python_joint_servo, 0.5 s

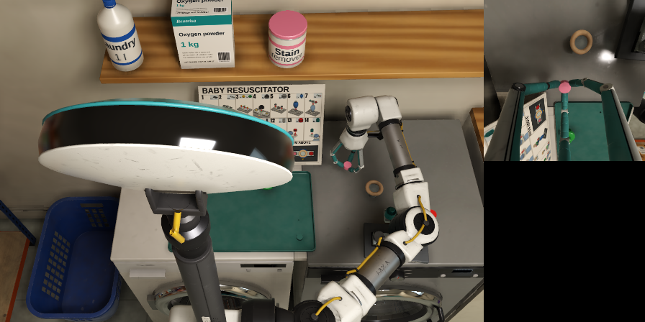R joints 79 48 -64 65 -106 100 42, 647 -361 120, 2 -1 -100, -88 48 -2, 19, tips 0 -16 198, 15 8 199, -13 8 199. Torso joints 365. Base. Camera -262 -110 1564, 54 6 -84, 4 -100 -4
arm.servo_j([1.382, 0.839, -1.122, 1.129, -1.845, 1.741, 0.732])
arm.gripper.move(0.019)
arm.move_thumb(0.000, -0.016, 0.198)
arm.move_index(0.015, 0.008, 0.199)
arm.move_middle(-0.013, 0.008, 0.199)
torso.move(0.365)
base.move(0.000, 0.000, 0.000)

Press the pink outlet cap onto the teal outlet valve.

arm.servo_j([1.401, 1.157, -1.026, 1.578, -1.658, 1.927, 0.885])
arm.gripper.move(0.005)
arm.move_thumb(0.000, 0.002, 0.192)
arm.move_index(-0.013, -0.006, 0.187)
arm.move_middle(0.012, -0.008, 0.187)
